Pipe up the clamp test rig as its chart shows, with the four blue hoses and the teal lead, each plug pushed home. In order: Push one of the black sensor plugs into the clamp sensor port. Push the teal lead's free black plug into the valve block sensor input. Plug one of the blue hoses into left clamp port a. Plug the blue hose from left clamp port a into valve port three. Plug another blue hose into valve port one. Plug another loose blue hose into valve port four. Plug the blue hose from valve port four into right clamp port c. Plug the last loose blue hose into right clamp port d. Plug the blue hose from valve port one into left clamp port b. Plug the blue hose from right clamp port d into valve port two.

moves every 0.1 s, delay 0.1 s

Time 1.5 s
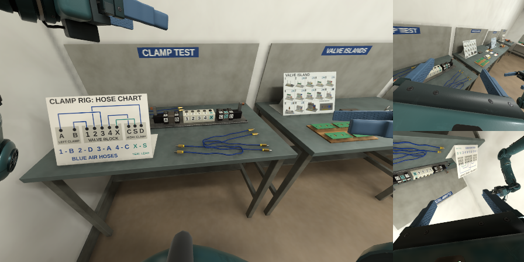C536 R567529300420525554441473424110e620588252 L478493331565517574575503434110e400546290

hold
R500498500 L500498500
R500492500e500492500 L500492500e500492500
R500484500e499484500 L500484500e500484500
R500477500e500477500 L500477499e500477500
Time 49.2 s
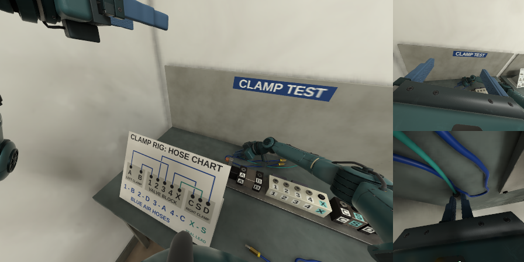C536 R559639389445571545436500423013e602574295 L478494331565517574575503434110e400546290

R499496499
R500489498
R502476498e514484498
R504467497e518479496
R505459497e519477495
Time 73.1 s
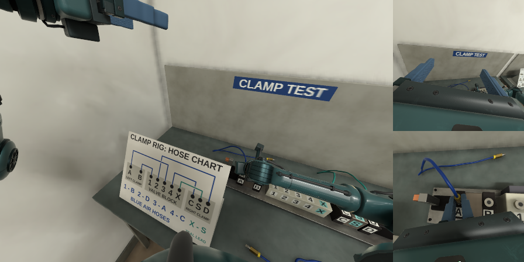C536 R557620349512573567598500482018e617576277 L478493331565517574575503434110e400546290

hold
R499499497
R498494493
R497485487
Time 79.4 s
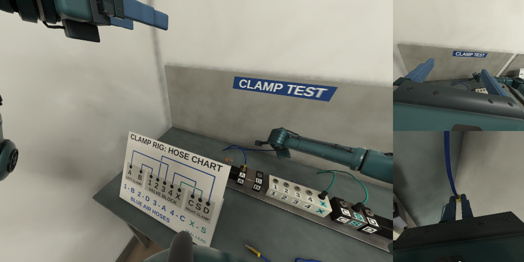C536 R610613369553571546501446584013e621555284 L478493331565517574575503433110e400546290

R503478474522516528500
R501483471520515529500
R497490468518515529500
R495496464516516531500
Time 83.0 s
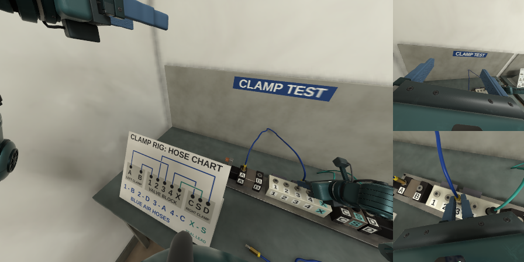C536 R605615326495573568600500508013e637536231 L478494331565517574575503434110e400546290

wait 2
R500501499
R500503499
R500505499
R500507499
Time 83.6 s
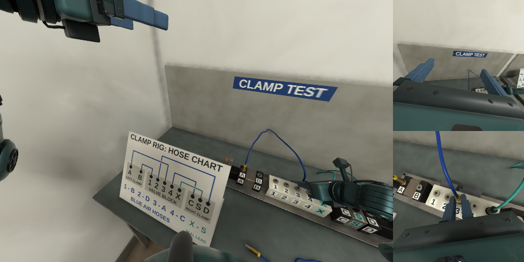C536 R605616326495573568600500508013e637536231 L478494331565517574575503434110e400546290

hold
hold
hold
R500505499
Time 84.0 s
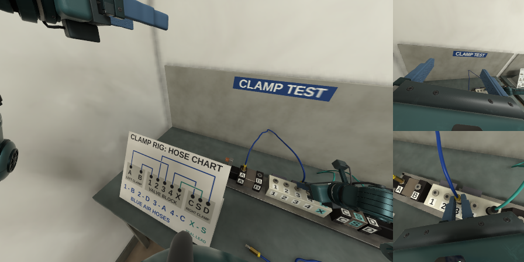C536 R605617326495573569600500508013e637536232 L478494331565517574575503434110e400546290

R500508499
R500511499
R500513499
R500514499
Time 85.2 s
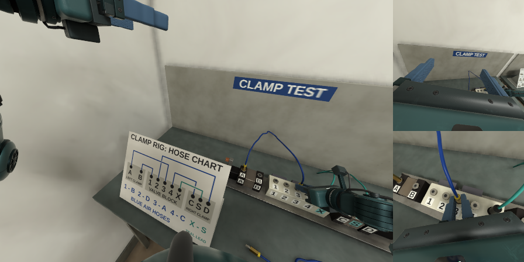C536 R606620326495569572600499508013e637539232 L478494331565517574575503434110e400546290

R500495499495500500500
R500494499
hold
hold
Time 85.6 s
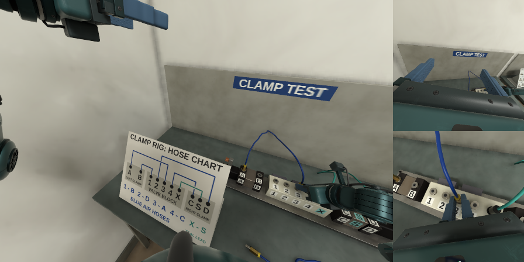C536 R605620325494574567600500508013e637537233 L478493331565518574575503434110e400546290

hold
hold
R500498500501500499511
R500499501
R500501500
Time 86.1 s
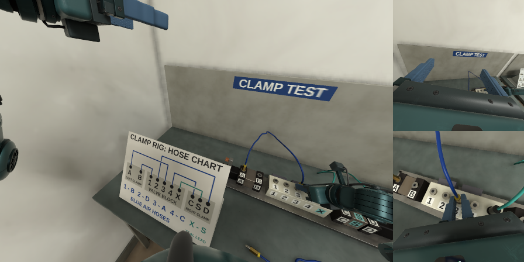C536 R605620326495573568600500508016e637537233 L478493331565517574575503434110e400546290

R500501500
R500498497
R500493493
R501486487
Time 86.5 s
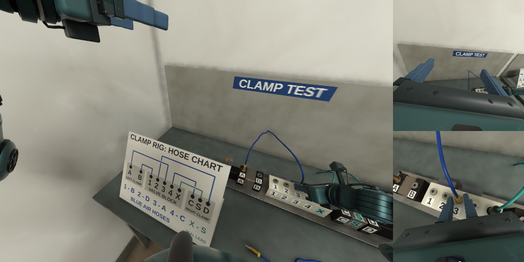C536 R605620325495573568600499508024e637537233 L478494331565517574575503434110e400546290

R502478483
R505470482500499497500
R509465484500499493500
R517465491500497485500e491478479
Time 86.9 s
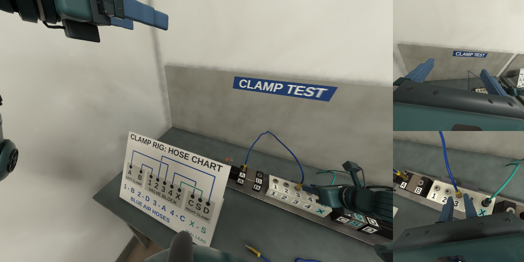C536 R606611319496573568600498508024e635530224 L478494331565517574575503434110e400546290

R525468498499496477500
R533474504495495470500
R537479507491494465500
R539481508486493464500
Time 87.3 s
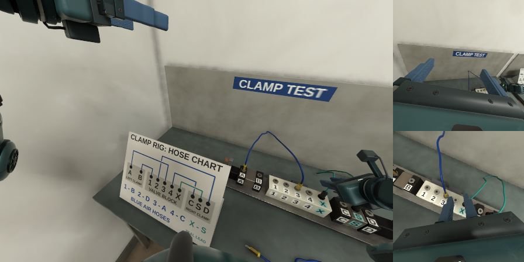C536 R616598317515573567594468514024e632522219 L478494331565517574575503434110e400546290

R539481507482493466500
R538483504478494469500
R538485500474494471500
R536491493471494475500e504508520
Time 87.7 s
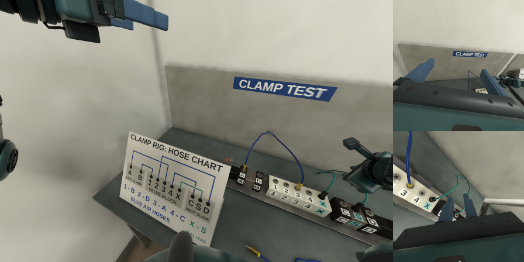C536 R632590320545573552566434535024e634520228 L478494331565517574575503434110e400546290

R532497486468494479500
R522504478465494483500
R511510474463494487500
R498515470462494492500
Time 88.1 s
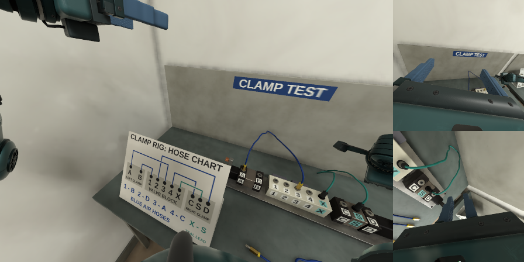C536 R645588315565573524541441570024e635523236 L478493331565517574575503434110e400546290

R489519468462495496500
R485519469464495500500
R485517473469496504500
R491510483481498504500
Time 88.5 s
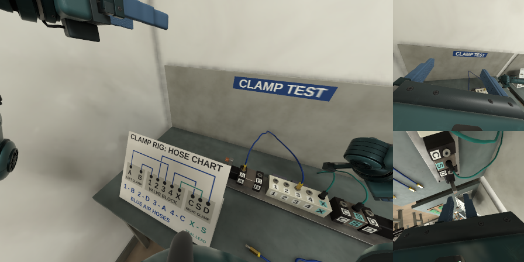C536 R642596302569571491530483594024e636531244 L478493331565517574575503434110e400546290

hold
R499500499499500500500
hold
hold
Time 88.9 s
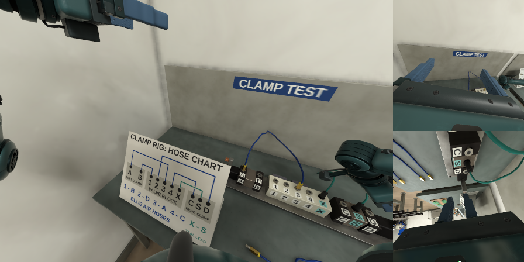C536 R639598298567571480528500596024e637535246 L478493331565517574575503434110e400546290

hold
B497504492
B491512477
B486520460
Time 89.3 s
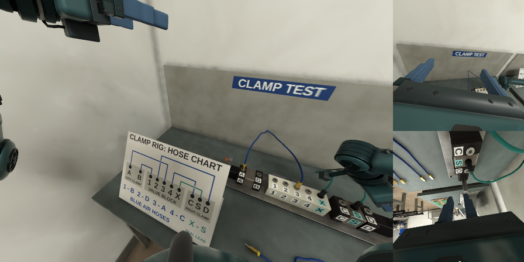C536 R639598297567571480528500596024e636535247 L478494331565518574575503434110e400546289

B481527447
B479532440
B478535435
B479533437
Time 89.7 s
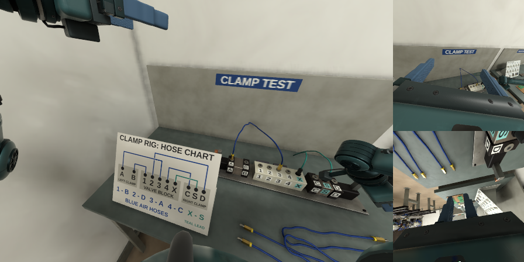C536 R639598298567571480528500596024e637535251 L478493331565518574575503434110e400546289

B481529444
R501501501 B484523455
B489515470
B495507485
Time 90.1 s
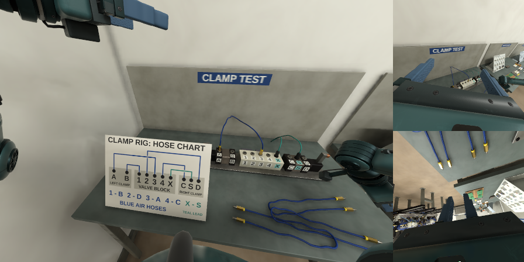C536 R640598298567571480528500596024e637535249 L478493331565517574575503434110e400546290

hold
hold
hold
hold
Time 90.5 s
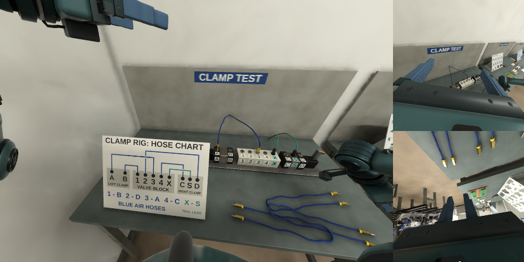C536 R639598298567571480528500596024e636535246 L478493331565517574575503434110e400546290

hold
hold
R500506500500500500506
R500514500
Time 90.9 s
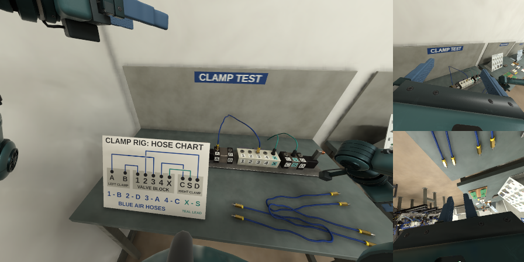C536 R639598298567571480528500596024e637535246 L478493331565517574575503434110e400546290

R501526499
R501536499
R500545500
R500549500500500499500
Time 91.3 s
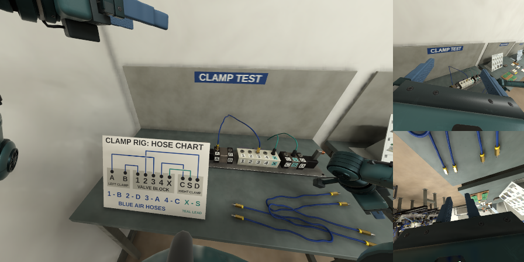C536 R640610298567571480529500596030e637539248 L478493331565517574575503434110e400546290

R500547499
R500541499
R500525499
R500509500
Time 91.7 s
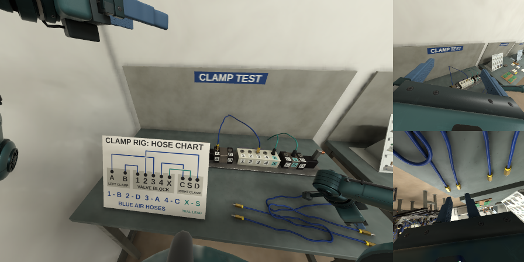C536 R640629297568571479529500596030e635552252 L478493331565517574575503434110e400546290

hold
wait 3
R500499501
hold
hold
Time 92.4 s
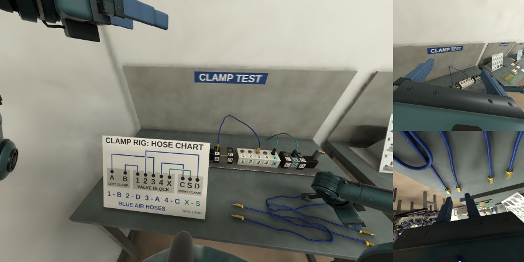C536 R640630297568571480529500596030e635553252 L478493331565517574575503434110e400546290

hold
R505503499
R511506497500499500500
R520510495
R525513493500498500500
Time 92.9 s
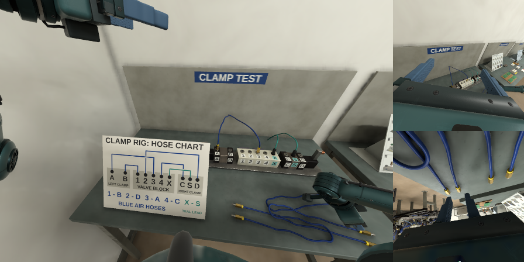C536 R642631297568571480529500596030e635552252 L478493331565517574575503434110e400546290

R525515493
R522515494500498500500
R514515496
R507514498
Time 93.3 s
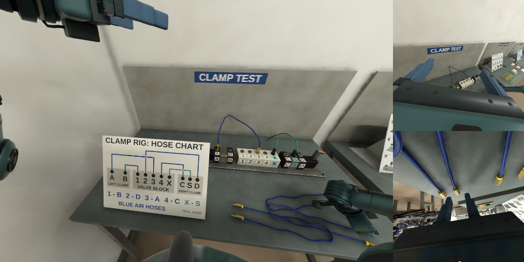C536 R652637295568571481527500596030e636551251 L478493331565517574575503434110e400546290

R502513500
R500511500
R499507500
hold
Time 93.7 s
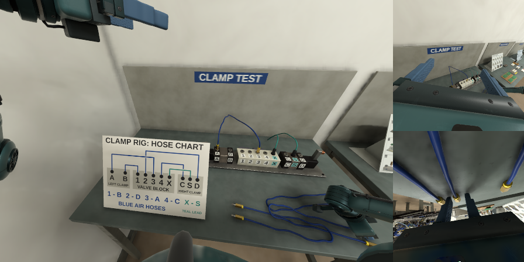C536 R654642294569570482526500596030e635554251 L478493331565517574575503434110e400546290

hold
R499502499499500501470
R499501499
hold
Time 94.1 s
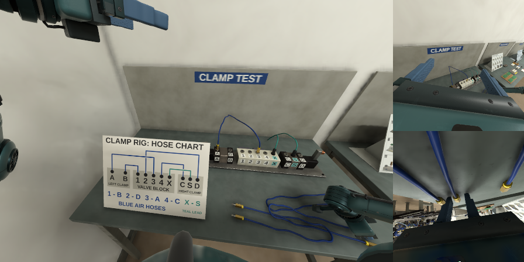C536 R654642295569570482526499597024e635554251 L478493331565517574575503434110e400546290

R499500497
hold
hold
hold
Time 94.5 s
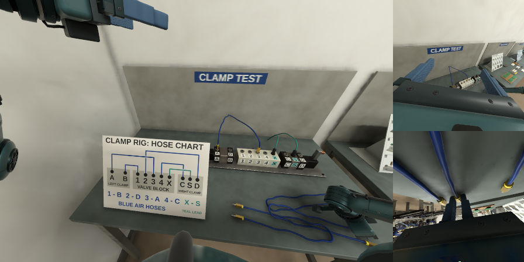C536 R654642294568570481526500596013e635554251 L478493331565517574575503434110e400546290

R500495499
R500488500
R498478502502500500500
R494471505504501499500
R484470512510503498500
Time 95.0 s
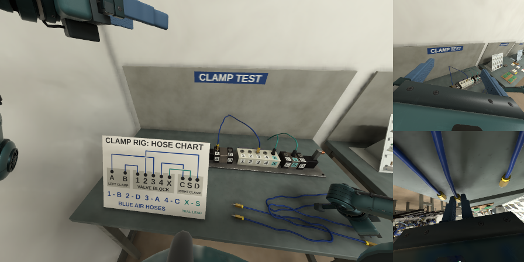C536 R653637294568571482526499597013e636550250 L478493331565517574575503434110e400546290

R474472520516504497500
R463478528523505498500
R455484533528506499500
R450487537530507501500
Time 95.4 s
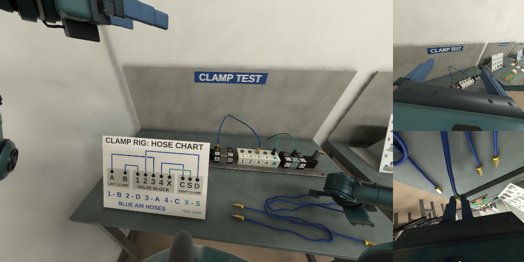C536 R643625301570571494531478592013e636546250 L478493331565517574575503434110e400546290

R447487539531507503500
R448486539531507506500
R447487538531508509500
R447487537529508512500
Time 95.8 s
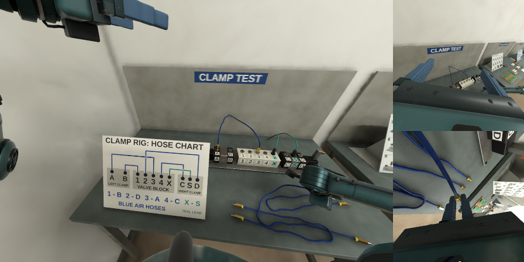C536 R622619317567572518542443571013e634557255 L478493331565517574575503434110e400546290

R446487537528507514500
R447486537526507516500e482530521
R446486537525507519500e479529522
R447487537523507521500e476528522
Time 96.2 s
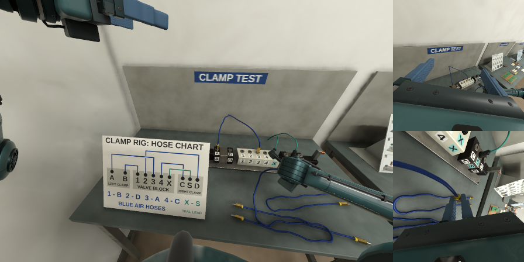C536 R599614332556572540562431538013e627571263 L478493331565517574575503434110e400546290

R448487538522507523500e473528521
R453488542519508524500e473524521
R460489547516508526500
R468491553514508527500
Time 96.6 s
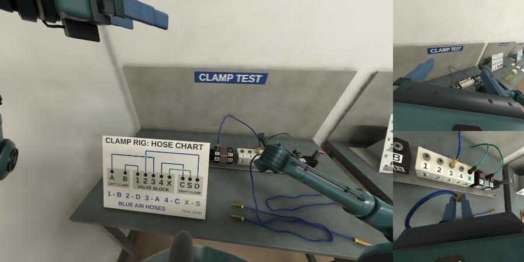C536 R578608348538573557585448510013e616583272 L478493331565517574575503434110e400546290

R474493556512507528500
R479498552509506526500
R484504544506505522500
R489513531504504516500
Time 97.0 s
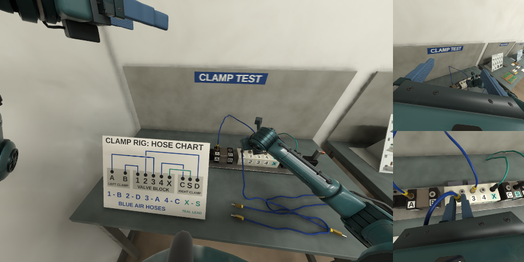C536 R566605370517573566598483494013e604589280 L478494331565517574575503434110e400546290

R494518518502502509500
R498514507
R500506502500500501500
hold
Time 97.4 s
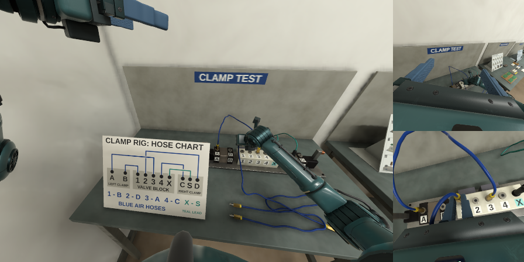C536 R563610379507573568599500489013e599592282 L478494331565517574575503434110e400546290

hold
hold
hold
hold
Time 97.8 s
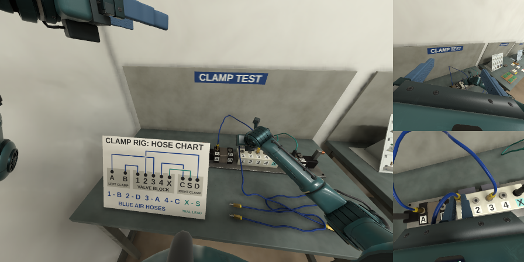C536 R563611379507573568599500489013e599592282 L478494331565517574575503434110e400546290

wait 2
R501504499
R502509499
R503513499
R503514499
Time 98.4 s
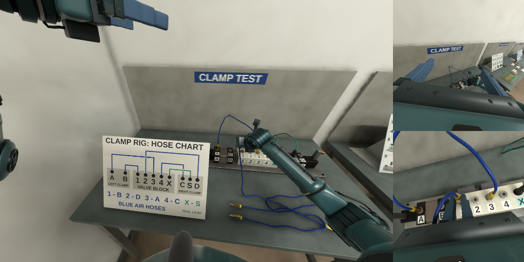C536 R564613379507573568599500489013e599593281 L478494331565517574575503434110e400546290

R502510498
R501504499
hold
hold
R500501501
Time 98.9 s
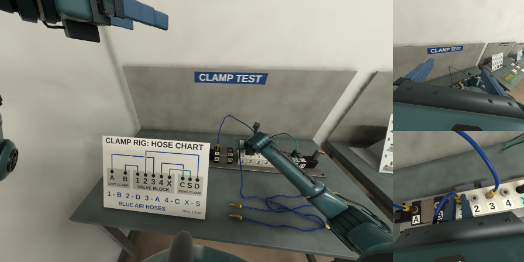C536 R564617379507573568599500489013e600594279 L478494331565517574575503434110e400546290

R500503501
R499506500
R499507500
R500505500
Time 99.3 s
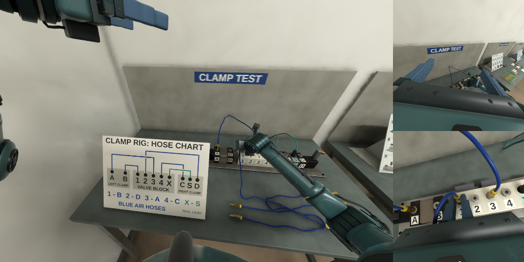C536 R564618379507573568599500489013e599594279 L478494331565517574575503434110e400546290

hold
hold
R500506500
R500509500
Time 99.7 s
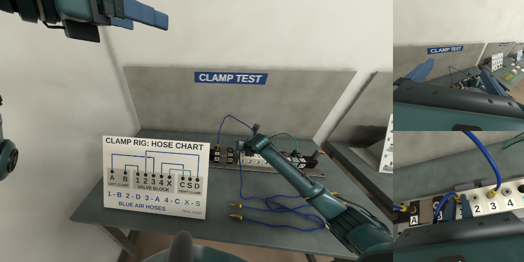C536 R564619379507573568599500489013e599594279 L478494331565517574575503434110e400546290

R500512500
R500514500
R500515500
R500518500499500500500
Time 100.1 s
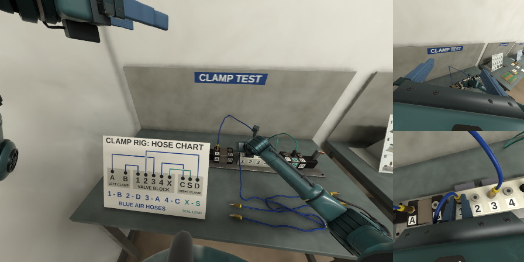C536 R564620379508572569599500489013e599595279 L478493331565517574575503434110e400546291

R500518500499500500500
R500516500500500500500
R500513499501500500500
hold
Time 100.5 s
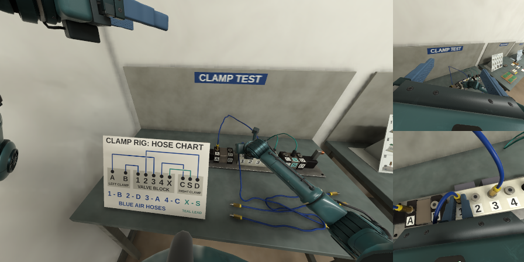C536 R565621379508569572599500489013e599596277 L478493331565517574575503434110e400546291

R500508500497499500500
R500503500494500500500e502495507
R500499500494500500500
R500497500496500500500
